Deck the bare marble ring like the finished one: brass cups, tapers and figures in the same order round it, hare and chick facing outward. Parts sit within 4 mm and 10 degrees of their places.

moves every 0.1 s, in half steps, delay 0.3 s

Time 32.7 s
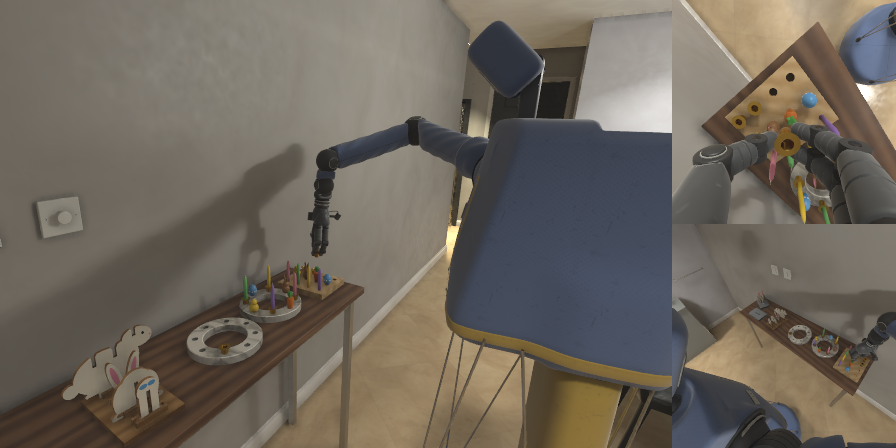C515 R481618607489599498528502404013t500482676i515518677m485517677e585500654

R442472416508510519500e430484467
R441480414503510515500t500502500i500498500m500498500e430490467
R439486414498510511500t500501500i500499500m500499500e428496463
R438492416494510509500e430502462
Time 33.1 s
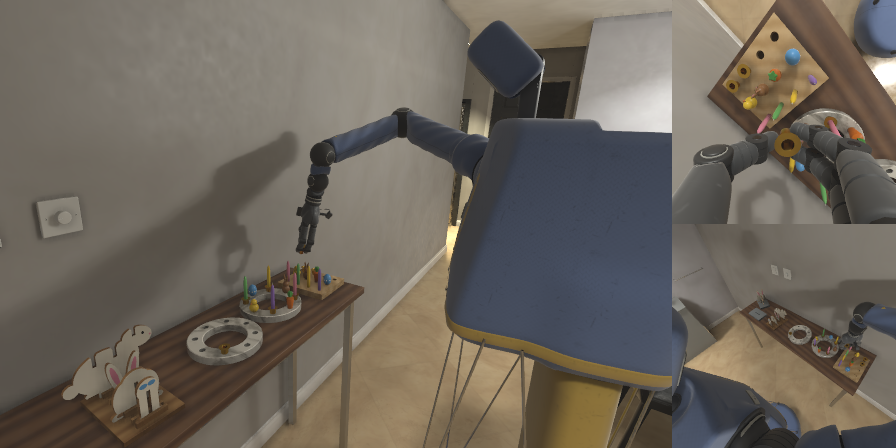C515 R468609589476597509519514403011t500483675i515517677m485516677e569492647

R438498416492510505500i500498500e428508459
R439502414491510504500t500502499e429510458
R439510413491510504500i500497499e431516457
R440514415492510505500t500503499m500498499e428526452
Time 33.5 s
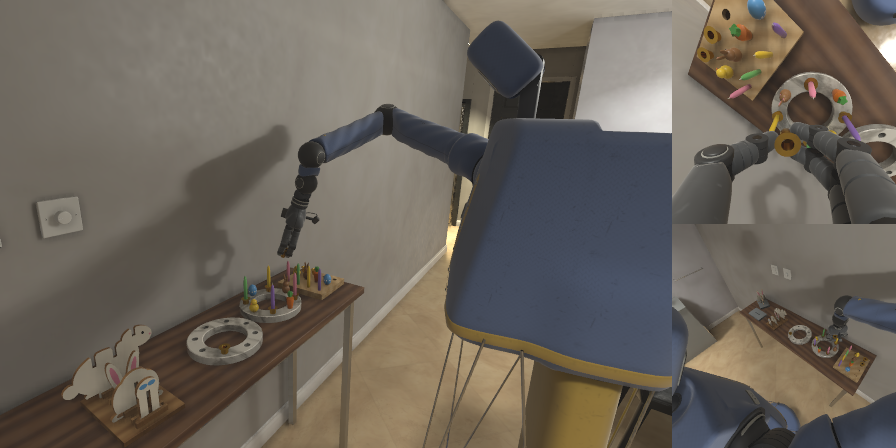C515 R454607571469595509510513401012t500483676i515517677m485516677e552490638

R441518417492510505500i500497499e432526451
R441524417492510503500
R439526418491510501500
R439530418491510497500
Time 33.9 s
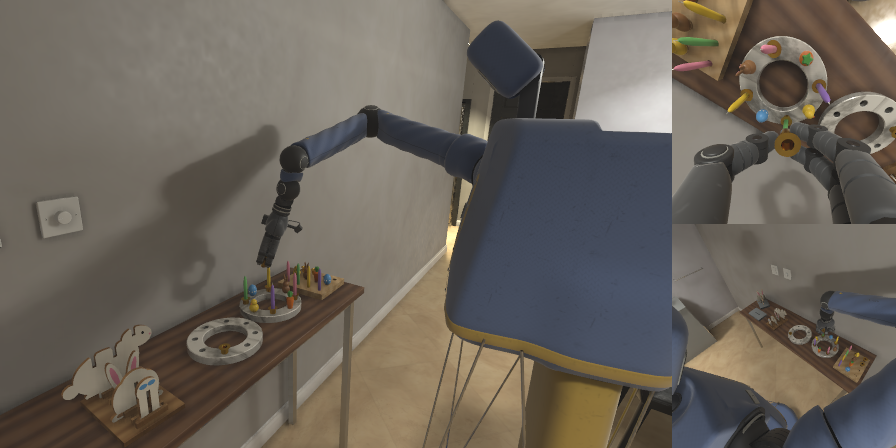C515 R440611552468595506502507400011t500483676i515517677m485516677e534492626

R441532421492508491500e431530431
R440532420494506487500
R440534420496506486500
R443538420496506486500
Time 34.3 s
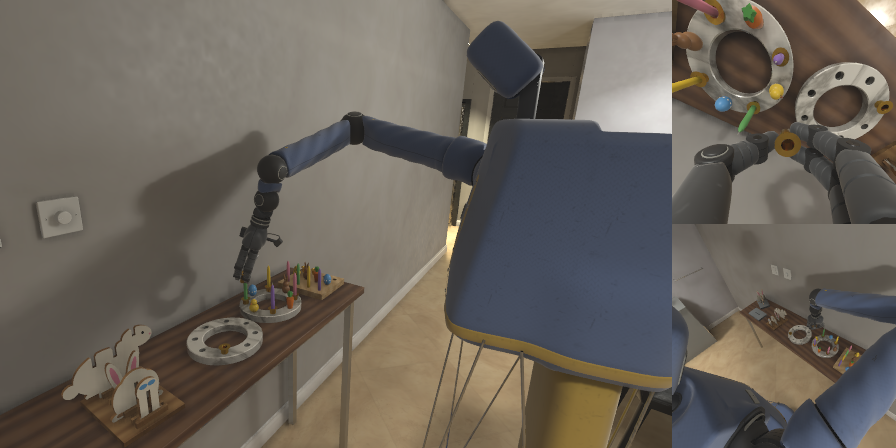C515 R426618534471596502494500400011t500483676i515517677m485516677e518499613

R441538421497506485500e433540398
R442538423499506484500e433540384
R442540423500508481500e436542370
R448538431501508483500
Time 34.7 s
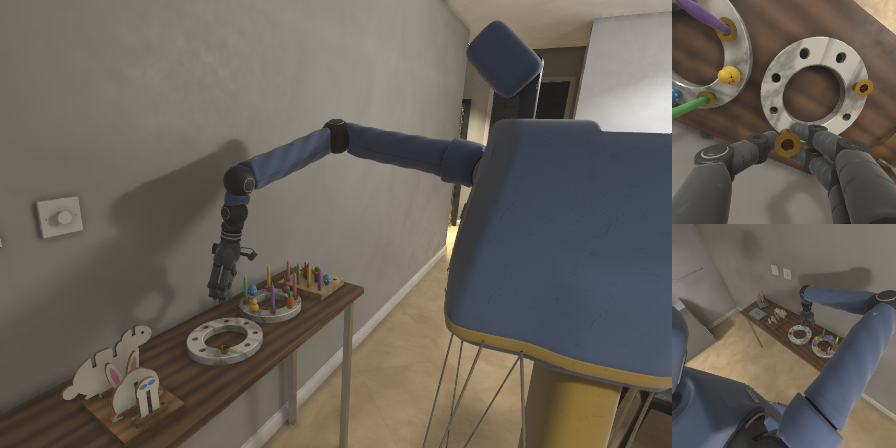C515 R413626517483598499489497401011t500483676i515517677m485516677e502506593

R459532445503508486500
R477526465502506492500
R492524484
R498518497
